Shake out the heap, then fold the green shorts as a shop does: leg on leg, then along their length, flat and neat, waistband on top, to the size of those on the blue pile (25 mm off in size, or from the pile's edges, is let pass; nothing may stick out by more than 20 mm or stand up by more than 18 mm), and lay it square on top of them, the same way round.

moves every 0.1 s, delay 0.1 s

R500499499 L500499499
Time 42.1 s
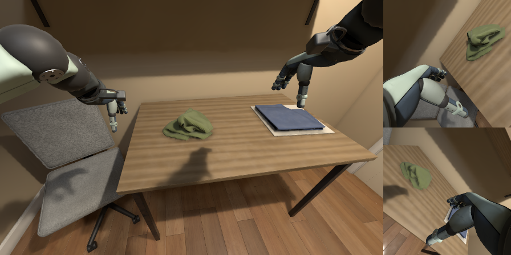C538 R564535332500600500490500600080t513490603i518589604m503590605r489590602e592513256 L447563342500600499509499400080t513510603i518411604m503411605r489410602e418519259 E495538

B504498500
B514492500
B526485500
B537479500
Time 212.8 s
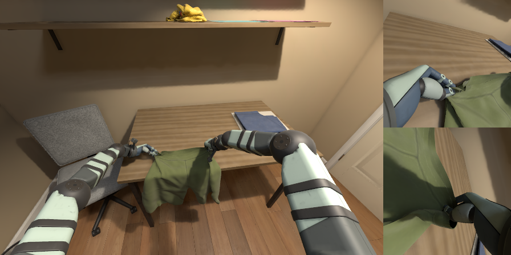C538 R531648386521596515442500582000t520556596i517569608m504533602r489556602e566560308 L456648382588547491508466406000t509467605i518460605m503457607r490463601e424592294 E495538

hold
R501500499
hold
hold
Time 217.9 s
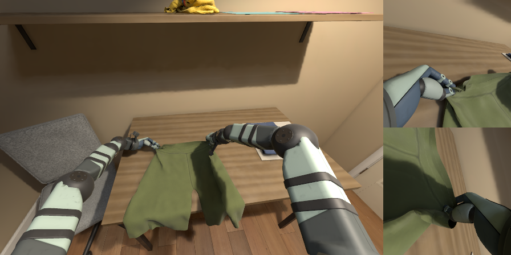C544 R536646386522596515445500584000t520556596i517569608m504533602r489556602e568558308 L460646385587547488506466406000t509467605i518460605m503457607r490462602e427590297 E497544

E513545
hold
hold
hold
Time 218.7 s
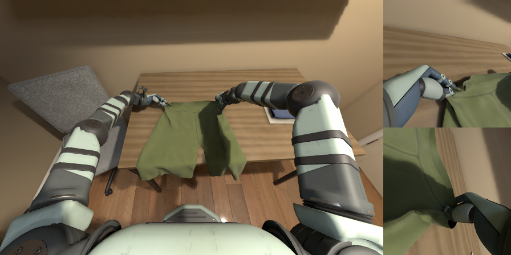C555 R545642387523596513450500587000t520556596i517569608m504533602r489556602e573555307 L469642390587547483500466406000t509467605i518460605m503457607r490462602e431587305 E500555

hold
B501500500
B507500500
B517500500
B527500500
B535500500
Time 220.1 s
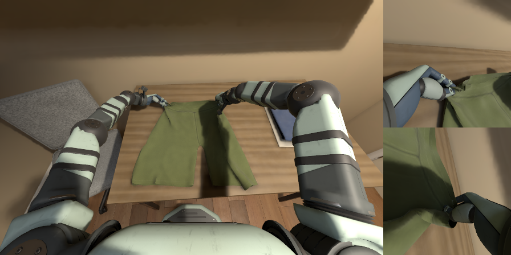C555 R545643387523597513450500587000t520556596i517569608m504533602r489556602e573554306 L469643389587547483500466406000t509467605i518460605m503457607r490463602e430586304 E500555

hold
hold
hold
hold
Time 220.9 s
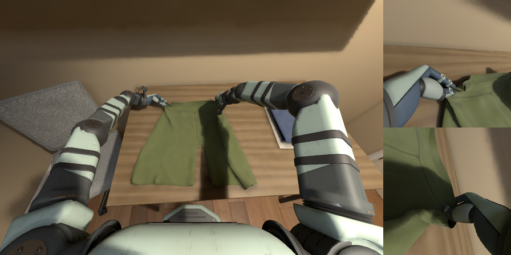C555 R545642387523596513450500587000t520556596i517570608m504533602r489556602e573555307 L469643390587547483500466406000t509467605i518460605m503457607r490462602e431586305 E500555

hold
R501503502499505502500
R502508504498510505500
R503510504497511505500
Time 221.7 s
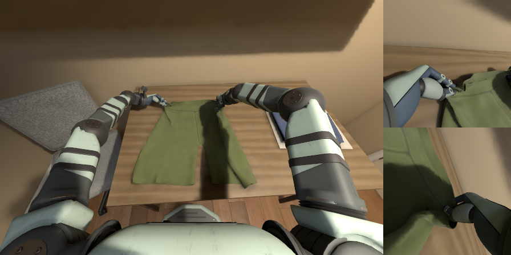C555 R546647390516598506466500594000t520556596i517569608m504533602r489556602e571560308 L469643390587547483500466406000t509467605i518460605m503457607r489462602e431587305 E500555

hold
hold
R501499500t497507495m500496498
Rt495494502i500498500m499507502r500505500
R500499500t493470509i500503498m499528505r500514501
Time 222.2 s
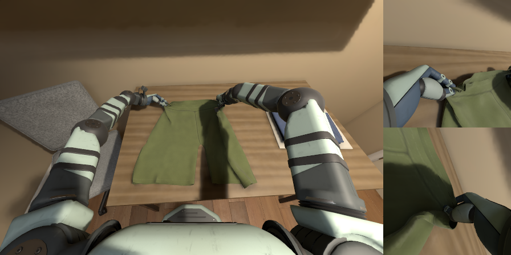C555 R546647390517598506466500594000t520556596i517569608m504534602r489557602e570561309 L469642390587547483500466406000t509467605i518460605m503457607r489462602e431587305 E500555

Rt493450509i500507497m499541503r500519500
R501498500t495453506m500535501
Rt497459498m501518498r500508499
Rt498472495m500507499
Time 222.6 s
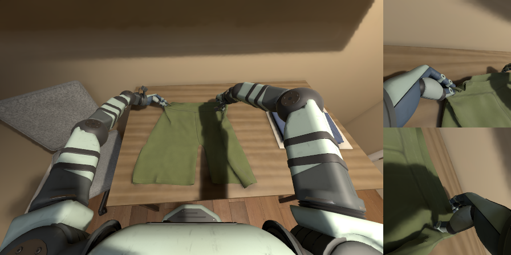C555 R546646391517598506466500594057t513505605i517576605m503574606r489575602e570561309 L469643390587547483500466406000t509467605i518460605m503457607r489462602e431587305 E500555

R500499499t498481495
R500498500
Rt500507502i500497500m500498500r500498500
R501499500t501518504i500494501m500497500r500494500
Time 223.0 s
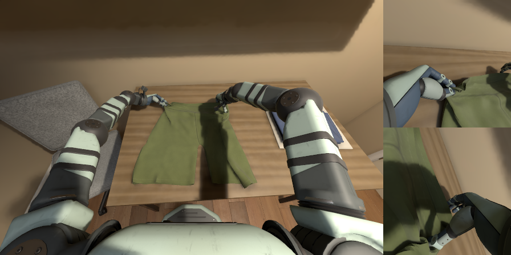C555 R546646391517598506466500594073t512490601i517576605m503576605r489576602e570561309 L469643390587547483500466406000t509467605i518460605m503457607r489462602e431586305 E500555

Rt501509503i500501500m500501500r500501500
R500499499t500506501m500502500
R500498499t500504501i500497500m500498500r501500500
R500498500t500509501i500492500m500495500r500494500
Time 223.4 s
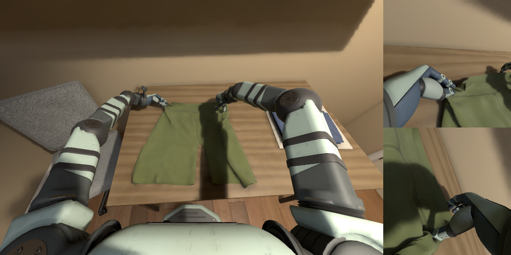C555 R546646391517598506466500594060t513502605i517575605m503576605r489576602e569561309 L469642390587547483500466406000t509467605i518460605m503457607r489462602e431586305 E500555

Rr500493500
R500499500t500503500i500497500r500494500
Rt500500499i500499500m500498500r500495500
R501499499t500498499r500496500
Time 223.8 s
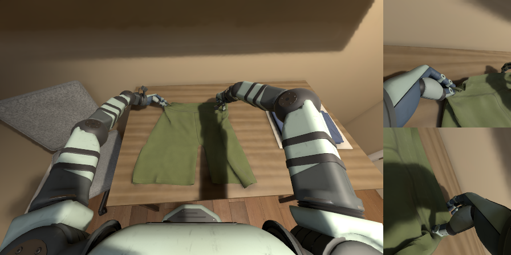C555 R546646392517598506466500594048t513508605i517568605m503571605r489567602e569561309 L469642390587547483500466406000t509467605i518460605m503457607r489462602e431586305 E500555

Ri500499500m500498500r500496500
Rt499500500i500498500m500497500r500496500
hold
R500498498r500498500
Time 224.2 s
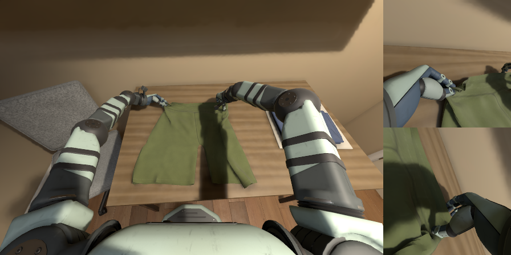C555 R546646392517598506466500594047t512507605i517566605m503568605r489563602e569561309 L469642390587547483500466406000t509467605i518460605m503457607r489462602e431586305 E500555

R500492499500501502500
R501484499499503503500r500499500
R501476499499505505500
R501472499498506506500t500498500i500506500m500505500r500511500
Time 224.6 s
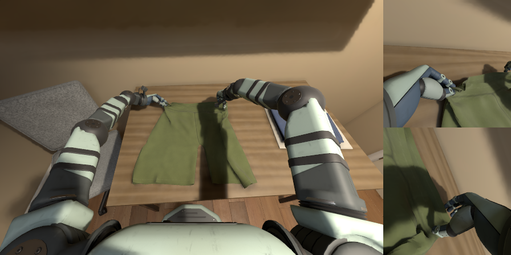C555 R546640392512599504470500595046t512508605i517566605m503568605r489562602e571558308 L469643390587547483500466406000t509467605i518460605m503457607r489462602e431586305 E500555

R502471498498504505500t500495500i500510500m500508500r500513500
R504475495499502504500m500508500r500512500
R507477490500501503500r500507500
R510478486499500503500 L501498497
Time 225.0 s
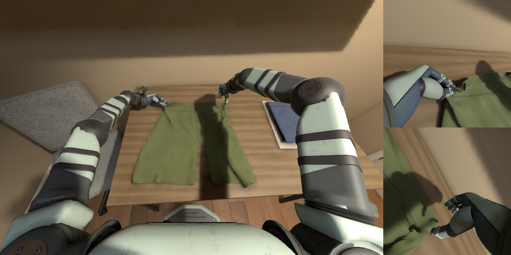C555 R547629390506600502474500597060t512503605i517576605m503576605r489576603e575550305 L469643390587547483500466406000t509467605i518460605m503457607r489462602e431587305 E500555

R514479481499500503500
R517481477499500503500
R520482474
R521484473499500502500e530489481
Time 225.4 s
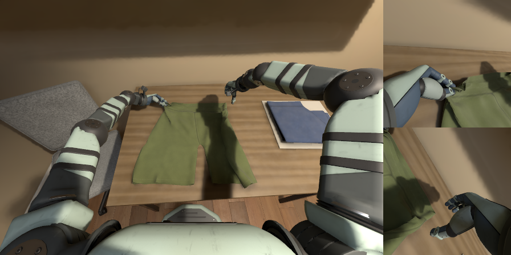C555 R555620381502600501474499597061t512503605i517576605m503576605r489577603e587541298 L469642390587547483500466406000t509467605i518460605m503457607r489462602e430586305 E500555

R517489476499500502500
R513493481499500502500
R506497489
hold
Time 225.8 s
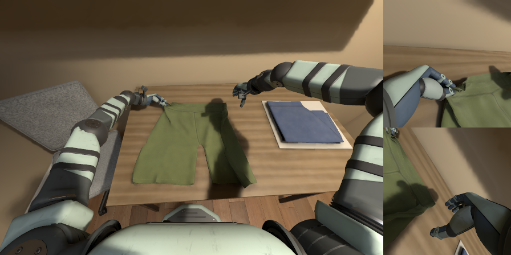C555 R560617374500600500474500597061t512503605i517576605m503576605r489577603e595538292 L469642390587547483500466406000t509467605i518460605m503457607r489462602e430586305 E500555

R500500499
hold
R500499497500499500500t501497500i500503500m500503500r500502500
R502499490500496500500t501495500i500505500m500504500r500504500
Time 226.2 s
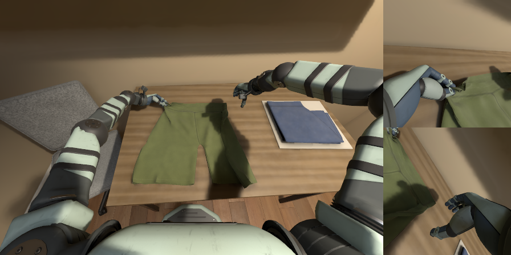C555 R560617373500600500474500596062t512502605i517577605m503577605r489577603e596538292 L469642390587547483500466406000t509467605i518460605m503457607r489462602e430586305 E500555

R505499481500493500500m500504500
R509499471500490500500
R510499462500487500500
R509499459500486500500
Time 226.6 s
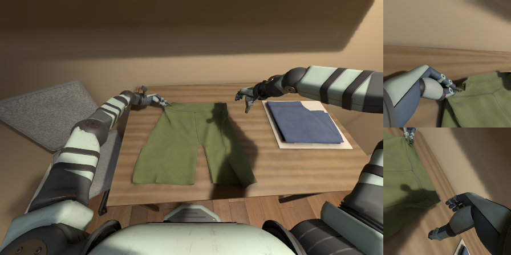C555 R564617362500600500459500591070t513498605i517581605m503581605r489581603e605537283 L469642390587547483500466406000t509467605i518460605m503457607r489462602e430586305 E500555

R508499459500485500500
R507500459500485500500
R505500459500485500500
R504500460499485500500e521509474
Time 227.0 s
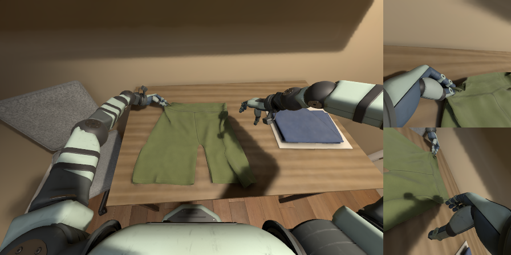C555 R567617344500600501440499580070t513498605i517581605m503581605r489581603e616538270 L469642390587547483500466406000t509467605i518460605m503457607r489462602e430587305 E500555

R503499460499486500500
R501500460499486500500
R500500461500485500500
R499502461500485500500
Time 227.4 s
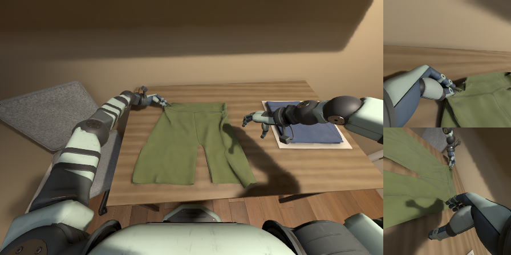C555 R568617327500600501423499564070t513498605i517581605m503581605r489581603e624544258 L469643390587547483500466406000t509467605i518460605m503457607r489462602e431587305 E500555

R498505460499485500500e514524478
R498508461499485500500e514536481
R497511461500485500500e513542481
R496513461500486500500e509541482
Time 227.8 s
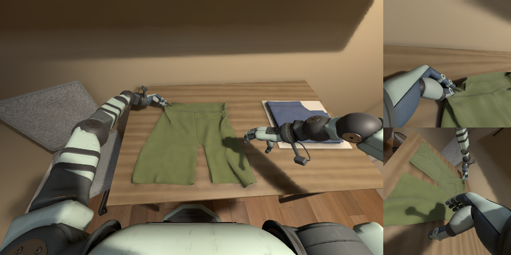C555 R567621310499600501411499545070t513498605i517581605m503581605r489581603e631560248 L469642390587547483500466406000t509467605i518460605m503457607r489462602e431587305 E500555

R496514461499486499500
R495515461499485499500e502534486
R494516463500486500500e501526486
R495514469500488500500
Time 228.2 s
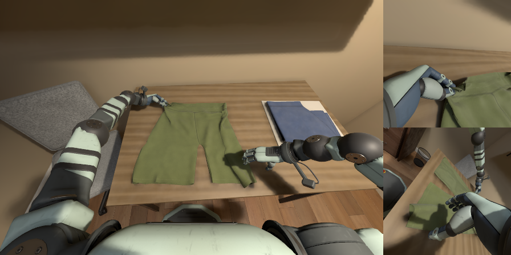C555 R565628294499600501403499525070t513498605i517581605m503581605r489581603e632577240 L469643390586547483500466406000t509467605i518460605m503457607r489462602e431587305 E500555

R496510477499491500500
R497504489
hold
R500499499500500499500
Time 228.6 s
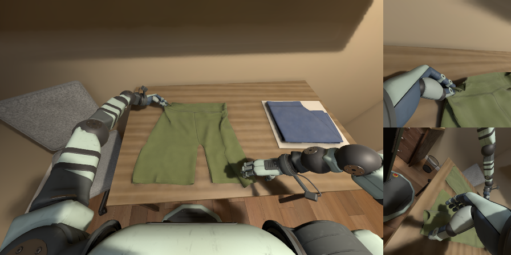C555 R564631288499600500401499517070t513498605i517581605m503581605r489581603e632580238 L469642390586547483500466406000t509467605i518460605m503457607r489462602e431587305 E500555

hold
R499500499i500499500m500499500
R498503499500498500500t500504500i500495500m500495500r500496500
R497508499500496500500
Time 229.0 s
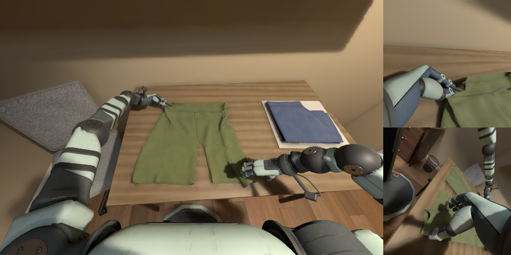C555 R564632288500600500401500516068t513499605i517579605m503579605r489580603e632578239 L469642390586547483500466406000t509467605i518460605m503457607r489462602e431587305 E500555

R497514500500495500500
R496518501500494500500m500499500r500498500
R495520501501493500500t500510500i500494500m500497499
R495520500501493500500t499501500i500499500m500499500
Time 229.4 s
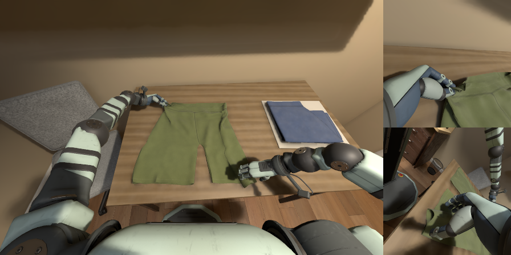C555 R562639289500600500400500506059t513504605i517574605m503576605r489576603e632570245 L469642390586547483500466406000t509467605i518460605m503457607r489462602e431587305 E500555

R496515499500494500500t500504500i500497500m500498500
R498510500500496500500t500497499i500503500m500501500
R498505499
hold
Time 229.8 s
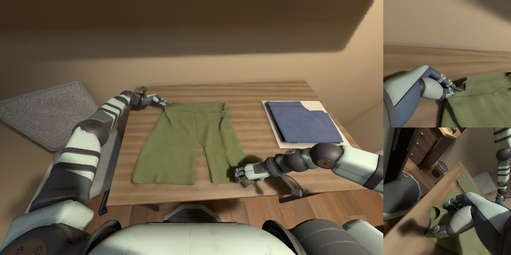C555 R561645289500600500400500500058t513505604i517575605m503575605r489576603e631563252 L469642390586547483500466406000t509467605i518460605m503457607r489462602e431587305 E500555

hold
hold
hold
R500501500
R500503499
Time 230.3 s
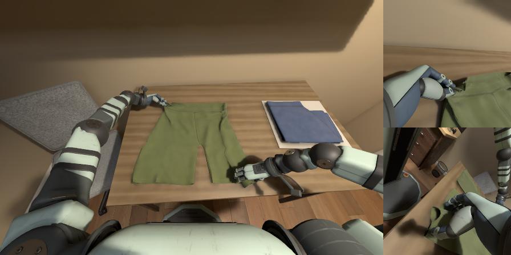C555 R561645289500600500400500500059t513503604i517576605m503576605r489576603e631563252 L469642390586547483500466406000t509467605i518460605m503457607r489462602e431587305 E500555

R500504498
R500504499
R500504499
R500504499
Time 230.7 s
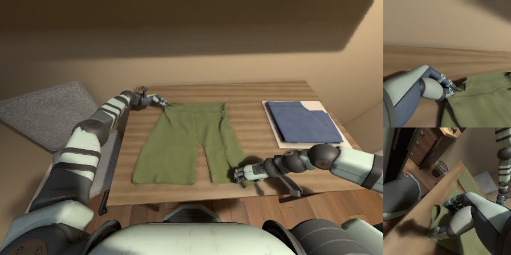C555 R561647289500600500400500500059t513503604i517576605m503576605r489576603e630563254 L469642390586547483500466406000t509467605i518460605m503457607r489462602e431587305 E500555

R500504499
R500504499r500500499
R500504499
R500504499
